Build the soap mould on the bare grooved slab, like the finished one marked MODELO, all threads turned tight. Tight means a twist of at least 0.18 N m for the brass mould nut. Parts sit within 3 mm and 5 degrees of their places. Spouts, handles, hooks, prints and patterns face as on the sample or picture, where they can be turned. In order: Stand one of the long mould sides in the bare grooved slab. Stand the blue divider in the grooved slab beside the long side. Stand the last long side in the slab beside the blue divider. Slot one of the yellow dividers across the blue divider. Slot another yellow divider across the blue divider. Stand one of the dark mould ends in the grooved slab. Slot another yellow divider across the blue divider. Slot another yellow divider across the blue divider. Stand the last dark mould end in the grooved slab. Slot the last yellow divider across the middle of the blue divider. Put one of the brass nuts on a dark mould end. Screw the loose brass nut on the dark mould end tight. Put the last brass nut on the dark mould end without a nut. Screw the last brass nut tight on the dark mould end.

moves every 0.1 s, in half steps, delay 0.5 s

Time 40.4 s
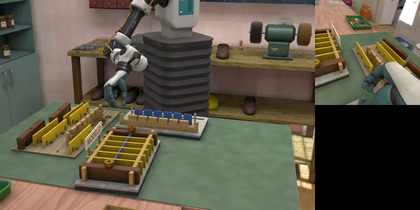C519 R463630623523589460413500450019t515530624i523564626m507564625r490540566l479539560e452600732

R448502481501540501500
R448504481500538500500
R448504481500538500500
R452504483501534501500
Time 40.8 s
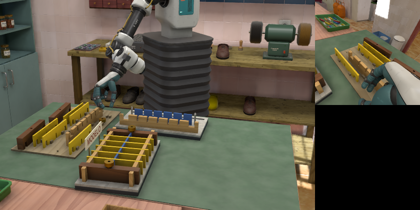C519 R451630619511589456403500477019t515530624i523564626m507564625r490540566l479539560e456599726

R465504487501526501500
R477502494500518500500
R489500500500510500500
hold
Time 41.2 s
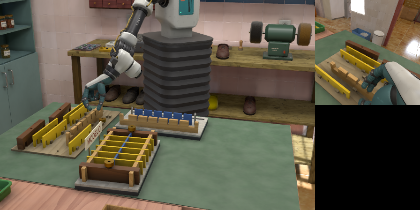C519 R439631615498590456400500505019t515530624i523564626m507564625r490540566l479539560e463596716

hold
hold
hold
hold
